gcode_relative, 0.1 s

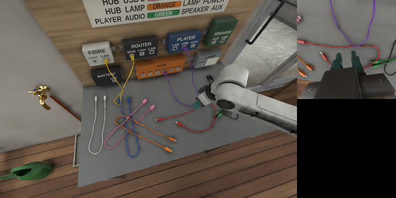R 741 -129 97, 19 6 -98, 33 -95 0, 28. Base. Head -14 57. Camera 510 178 602, 53 -13 -84, -24 -97 0

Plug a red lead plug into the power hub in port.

G91 G1 X-0.2 Y12.5 Z1.7 A0.8 B-1.7 C5.6 S27.7
